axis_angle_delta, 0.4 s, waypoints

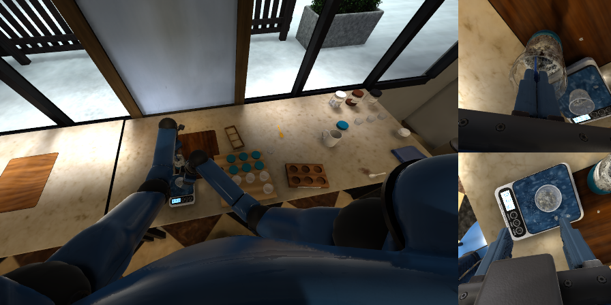R 460 139 159, 8 42 -91, 98 -18 0, 66. L 642 196 146, 4 15 -99, -74 -66 -13, 6. Base. Head -10 57. Camera 98 -12 923, 53 -10 -84, -18 -98 0

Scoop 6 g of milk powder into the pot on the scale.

right position: 0.1 0.0 0.0; rotation: -0.11 0.24 -0.96 0.5
left position: -0.2 0.6 2.2; rotation: 0.93 0.37 -0.01 6.0; gripper: 0.0
base: 0.0 0.1 0.0
head: 0.0 -0.1
